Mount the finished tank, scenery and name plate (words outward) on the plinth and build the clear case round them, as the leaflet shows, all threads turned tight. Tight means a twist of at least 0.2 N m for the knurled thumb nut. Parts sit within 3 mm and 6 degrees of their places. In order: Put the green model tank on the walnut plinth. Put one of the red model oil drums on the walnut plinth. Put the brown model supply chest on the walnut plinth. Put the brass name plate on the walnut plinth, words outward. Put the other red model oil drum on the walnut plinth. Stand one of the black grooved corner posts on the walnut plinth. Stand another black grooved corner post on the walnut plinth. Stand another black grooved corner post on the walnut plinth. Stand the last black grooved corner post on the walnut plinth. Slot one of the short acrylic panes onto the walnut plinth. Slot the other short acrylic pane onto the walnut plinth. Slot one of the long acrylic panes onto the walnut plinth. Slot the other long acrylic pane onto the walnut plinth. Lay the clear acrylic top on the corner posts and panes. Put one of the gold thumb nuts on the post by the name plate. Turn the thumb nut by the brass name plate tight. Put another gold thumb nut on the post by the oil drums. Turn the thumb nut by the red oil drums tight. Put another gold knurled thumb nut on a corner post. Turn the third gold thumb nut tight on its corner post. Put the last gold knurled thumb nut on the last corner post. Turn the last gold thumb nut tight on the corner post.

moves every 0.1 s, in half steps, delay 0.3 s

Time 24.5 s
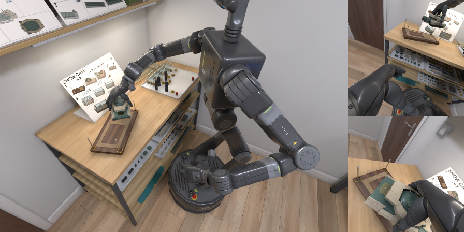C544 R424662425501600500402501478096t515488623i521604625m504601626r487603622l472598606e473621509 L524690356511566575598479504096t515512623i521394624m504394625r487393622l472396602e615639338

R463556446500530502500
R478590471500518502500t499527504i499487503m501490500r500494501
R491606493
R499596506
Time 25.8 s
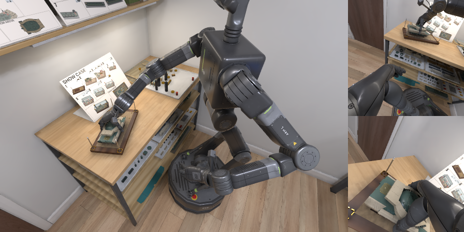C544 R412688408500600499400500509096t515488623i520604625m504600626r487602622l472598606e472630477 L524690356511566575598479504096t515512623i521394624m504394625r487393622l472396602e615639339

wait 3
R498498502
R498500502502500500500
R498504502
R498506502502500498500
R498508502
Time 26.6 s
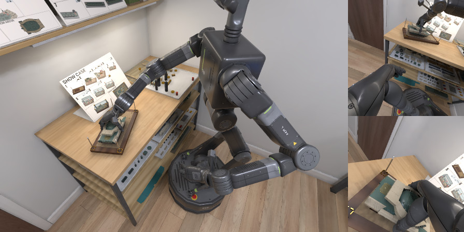C544 R412688408500600499400500509096t515488623i520604625m504600626r487602622l472598606e472631477 L524690356511566575598479504096t515512623i521394624m504394625r487393622l472396602e615639339

R500506502
R500506500
R500506500
R500506502
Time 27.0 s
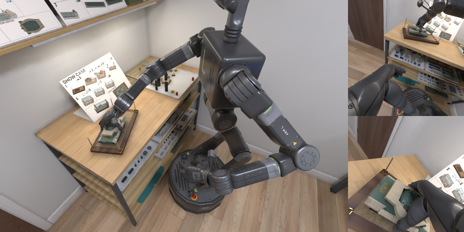C544 R412689408501600501400501509096t515488623i520604625m504600626r487602622l472598606e472631476 L524690356511566575598479504096t515512623i521394624m504394625r487393622l472396602e615639339

R500504502
hold
hold
R498498502500498500500
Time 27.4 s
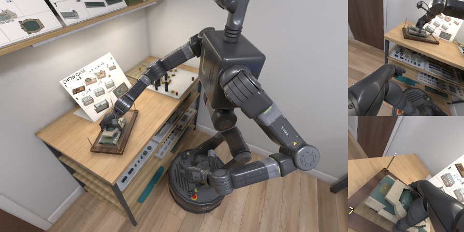C544 R412691408501600501400501509096t515488623i520604625m504600626r487602622l472598606e473631476 L524690356511566575598479504096t515512623i521394624m504394625r487393622l472396602e615639339

R498498502500496500500
hold
R500498502
hold
Rt499526504i500487503m500490500r501493501
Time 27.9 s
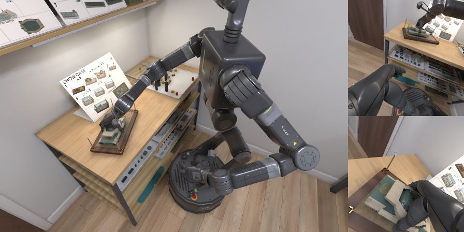C544 R412691408501600501400501508096t515488623i520604625m504600626r487602622l472598606e473631476 L524690356511566575598479504096t515512623i521394624m504394625r487393622l472396602e615639339

hold
Rt499513503i500494502m500495500r500497501
Rt500501500i499500500m501500500r499500500
Rt500499500i500501500m500501500r500501500l500501500
Rt500499500i500501500m500501500r500502500l500502499
Rt500499500i500501500m500502500r500502500l500502499
Rt500499500i500501500m500503500r500503500l500503499
Rt500495497i500508496m500509497r500508496l499510494
Rt500491494i501512493m500512495r501509495l501509495
Rt500492493i501512492r501508495
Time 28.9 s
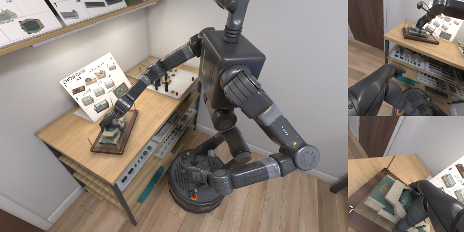C544 R412691408501600501400501508096t515484622i520608623m504603625r487605622l472599605e473631476 L524690356511566575598479504096t515512623i521394624m504394625r487393622l472396602e615639339

Rt500494494i501506495m500505497l500506496
Rt500495496i500499499r500502499l499504497
Rt500494496i500497501
Rt503500501l499503498
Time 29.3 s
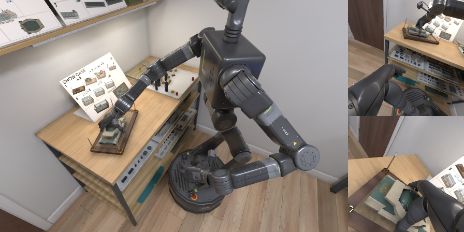C544 R412691408501600501400501508096t515476616i521617619m504614621r488614617l473607600e473631476 L524690356511566575598479504096t515512623i521394624m504394625r487393622l472396602e615639339

Rt500505504
Rt498507505i500499501
Rt498505503l500501499
Rt502503501
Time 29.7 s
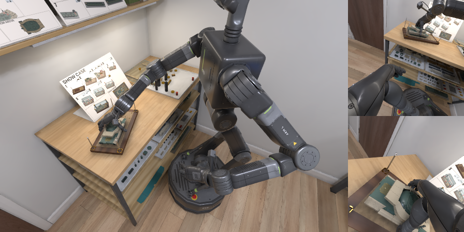C544 R412691408501600501400501508096t516470612i521616618m504616620r488616616l472610598e473631476 L524690356511566575598479504096t515512623i521394624m504394625r487393622l472396602e615639339

Rt501502501
Rt500501500
hold
hold
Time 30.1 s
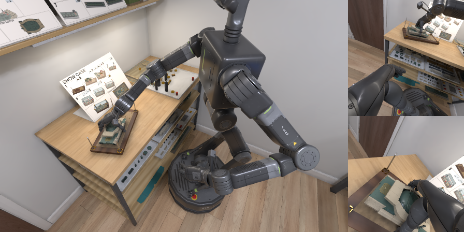C544 R412691408501600501400501508096t516478618i521615619m504616620r488616616l472611598e473631476 L524690356511566575598479504096t515512623i521394624m504394625r487393622l472396602e615639339

R500466502
R500434502
R498414500
R498422502e481464510
R498448502
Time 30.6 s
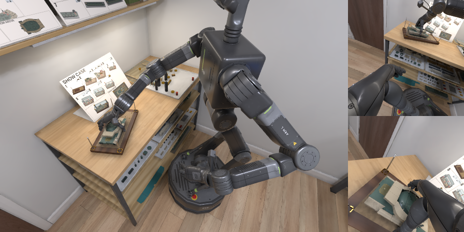C544 R412685408501600500400501508096t515479618i521615619m504616620r488616616l472611598e472630478 L524690356511566575598479504096t515512623i521394624m504394625r487393622l472396602e615639339

R500478502
hold
hold
R498500502
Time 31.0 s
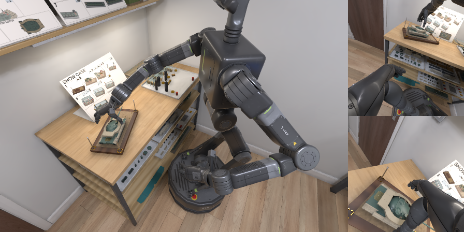C544 R412674408501600501400501508096t515479618i521615619m504616620r488616616l472611598e469625479 L524690356511566575598479504096t515512623i521394624m504394625r487393622l472396602e615639338

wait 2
Rt500501501i499499501m500493501r500499501
Rt500503503i497496503m500467499r499481503l500493504
Rt500508505i495493504m501441482r500442492l502465509
Rt500508504i495492503m502440461r502429462l506435491
Ri497494502m502463461r503450451l506438462
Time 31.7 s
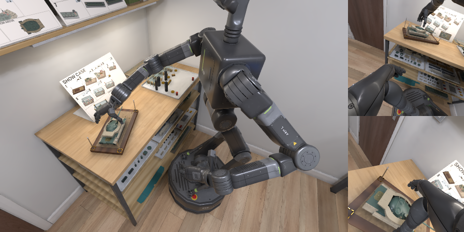C544 R412674408501600501400501508096t515479618i521615619m504614620r488616616l472611597e469625479 L524690356511566575598479504096t515512623i521394624m504394625r487393622l472396602e616639338

Rm501487476r502481463l504466454
Rr501497486l502492473
Rm500499494r500500497l500500490
Rr500500498l500501497
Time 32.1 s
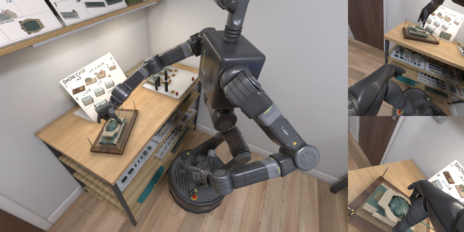C544 R412674408501600501400501508074t515487623i515606623m506547587r489543585l477546590e469625479 L524690356511566575598479504096t515512623i521394624m504394625r487393622l472396602e616639338

Rr500500498l500501497
Rt500505501i500496501r500500496
R501482504t500512502i500487502
R501462506500498500500t500517502i500483502
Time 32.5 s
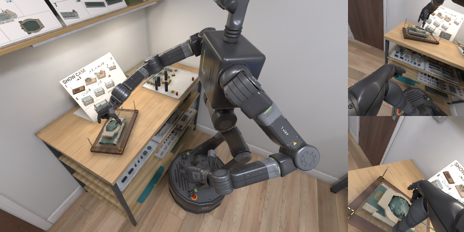C544 R412674408501600501400501508072t515488623i515606624m506544576r490540570l478539561e469625479 L524690356511566575598479504096t515512623i521394624m504394625r487393622l472396602e616639338

R514456532498490500500t500514501i500486501
R535470570496478499500t500511500i500489500
R551488598494470497500t500510500i500490500
R556496608494466497500t500512500i500489500e536498645
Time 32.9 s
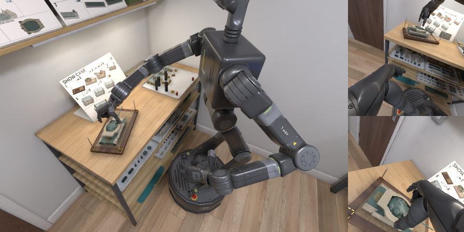C544 R412671409501600501400501507055t515498625i515594626m506544575r490540566l478539560e469624480 L524690356511566575598479504096t515512623i521394624m504394625r487393622l472396602e616639338

R556498608494466497500t500511500i500489500e546488643
R556500606494466497500t500509500i500488500
R558500606492464497500t500508500i500494500
R556500606494464497500t500508500i500494500
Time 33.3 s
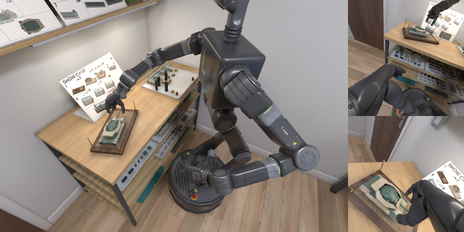C544 R421667425502600498401501489034t515513625i515580626m506544575r490540566l478539560e472624503 L524690356511566575598479504096t515512623i521394624m504394625r487393622l472396602e615639339

R556500606494466497500t500504499i500493499m500500499r500500499
R557500602494466497500t500501500i500498500m500500499
R563500601494466497500t500504499i500496499
R569500596494466497500t501512497i501490497m500500498r500500498l501500498
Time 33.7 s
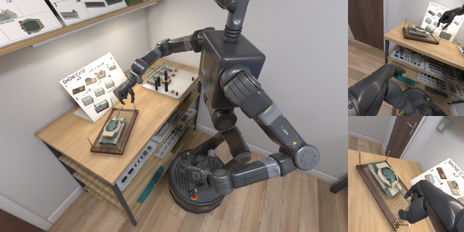C544 R432667446504600494406501466018t515524625i515570626m506544574r490540566l478539560e486620530 L524690356511566575598479504096t515512623i521394624m504394625r487393622l472396602e615639339

R574500589493464495500t500502500i499500500m500500501r500500501l501500500
R579502583493464495500r500500501
R584502574495466495500l500500501
R589502569495466493500
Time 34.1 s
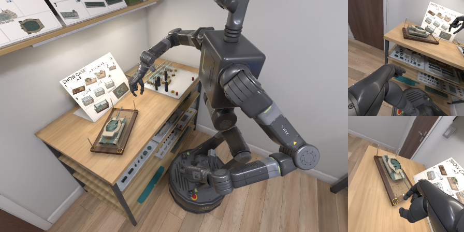C544 R447667468507599491418501442005t515532623i516560624m506543573r490540565l479539559e509606553 L524690356511566575598479504096t515512623i521394624m504394625r487393622l472396602e615639338

R595500565495466493500t500499500i500501500
R595500563495466493500
R597500562497466492500
R595500563497464492500
